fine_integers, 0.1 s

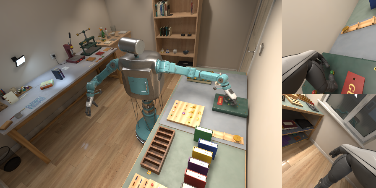R 464 -326 128, 0 0 -100, 100 0 0, 96, tips 15 -12 123, 21 106 124, 4 106 125. L 56 779 62, 2 3 -100, -59 -81 -4, 14, tips 18 -25 106, 18 -65 108, 7 -44 69. Base. Camera 1102 554 1014, -67 -38 -63, -37 92 -15
46446,-32567,12836,22202,22220,-3,9600,1501,-1200,12308,2122,10562,12426,403,10632,12533,5637,77945,6167,-29520,9569,-145,1412,1762,-2544,10619,1826,-6504,10811,674,-4408,6907,0,0,0

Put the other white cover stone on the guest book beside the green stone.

46433,-32600,12850,22202,22220,-2,9600,1500,-1198,12308,2123,10560,12426,403,10630,12534,6395,76097,7813,-29116,10817,-90,1610,1700,-2477,10634,1773,-6911,10794,674,-4323,7275,6,-1,-5
